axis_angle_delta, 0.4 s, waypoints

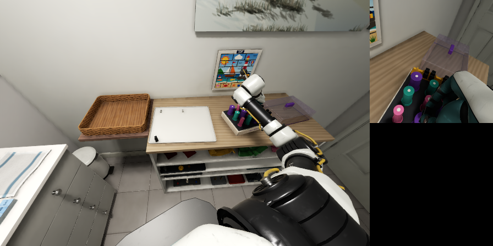R 426 -663 168, 33 -7 -94, -20 -98 0, 2, tips 16 35 124, 16 58 125, 7 45 63, -10 42 56, -22 42 51. Base. Head -29 46. Camera 67 -45 640, 60 -33 -73, -48 -88 0

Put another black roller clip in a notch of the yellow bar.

position: -3.0 -12.3 0.0; rotation: -0.33 -0.11 0.94 1.4; gripper: 0.0; thumb: 0.1 1.2 -0.4; index: 0.2 -1.1 -0.4; middle: 0.0 0.0 0.0; ring: 0.0 0.0 0.0; little: 0.1 -0.1 0.0
base: 0.0 0.0 0.0
